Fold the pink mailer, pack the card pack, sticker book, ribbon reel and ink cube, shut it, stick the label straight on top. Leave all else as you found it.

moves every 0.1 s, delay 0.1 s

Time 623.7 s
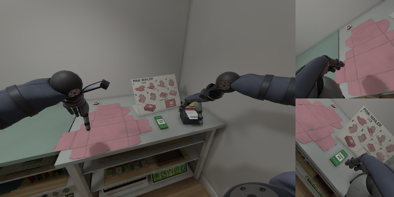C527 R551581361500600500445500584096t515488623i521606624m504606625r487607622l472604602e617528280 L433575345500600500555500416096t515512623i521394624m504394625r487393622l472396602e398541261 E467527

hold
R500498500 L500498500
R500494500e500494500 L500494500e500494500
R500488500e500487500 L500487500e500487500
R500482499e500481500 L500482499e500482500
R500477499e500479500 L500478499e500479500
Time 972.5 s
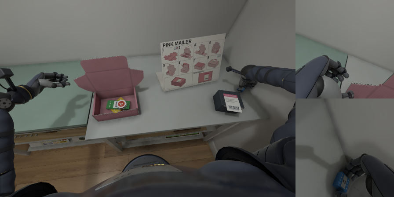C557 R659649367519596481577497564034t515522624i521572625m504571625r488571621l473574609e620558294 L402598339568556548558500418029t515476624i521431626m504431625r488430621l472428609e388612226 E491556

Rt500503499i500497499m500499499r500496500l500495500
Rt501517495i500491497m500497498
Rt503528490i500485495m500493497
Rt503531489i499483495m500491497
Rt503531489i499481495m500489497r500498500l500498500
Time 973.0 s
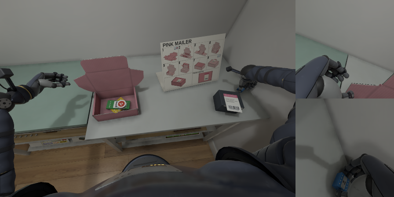C557 R659649367519596481577497564029t515525624i521569625m504569625r488565621l473567609e620558294 L402598339568556548558500418029t515476624i521431626m504431625r488430621l472428609e388612226 E491556

Rm500488496l500497500
Ri500480494
hold
hold
hold
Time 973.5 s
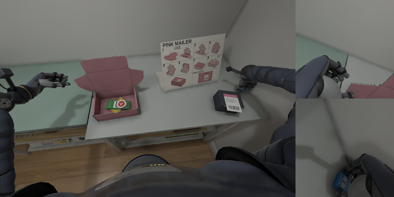C557 R659649367520596481577497564028t515526624i521569626m504569625r488563621l473564609e620558294 L402598339568556548558500418029t515476624i521431626m504431625r488430621l472428609e388612226 E491556

R500494500
R498485500500499500500
R488472497500498500500t503529489i499481494m501489496
R476461495500496500500
R465462492500494500500
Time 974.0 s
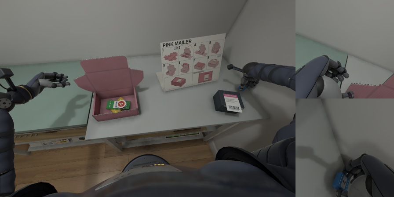C557 R657642367520596481576497565028t515526624i521569626m504569625r488563621l473564609e623555290 L402598339568556548558500418029t515476624i521431626m504431625r488430621l472428609e388612225 E491556

R457469490500492500500t503528490i499482494
R454473490499492500500
R453474490499492500500
R451477489499491500500
R449481488499491501500
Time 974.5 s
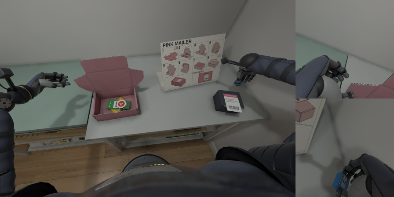C557 R634625362523596484566496575028t515526624i520569625m504569625r488563621l473564609e629550278 L402598339568556548558500418029t515476624i521431626m504431625r488430621l472428609e388612226 E491556

R448488488500491501500
R447494488500491500500
R446498489499490500500e495496512 Le500500501
R445499489499490501500e493494515
R446499488499491501500
